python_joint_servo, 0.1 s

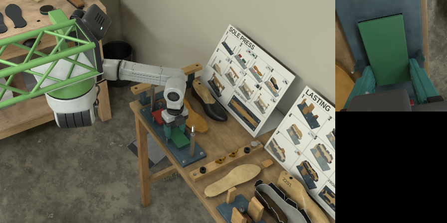R joints -69 71 100 106 -69 -86 51, 726 80 36, 1 0 -100, -100 0 -1, 55. Torso joints 424. Base. Camera 112 -933 1302, 36 62 -70, 87 -50 0
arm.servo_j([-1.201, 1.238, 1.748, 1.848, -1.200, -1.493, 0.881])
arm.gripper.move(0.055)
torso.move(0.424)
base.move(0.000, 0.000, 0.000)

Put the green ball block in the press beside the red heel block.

arm.servo_j([-1.200, 1.236, 1.749, 1.843, -1.199, -1.491, 0.884])
arm.gripper.move(0.070)
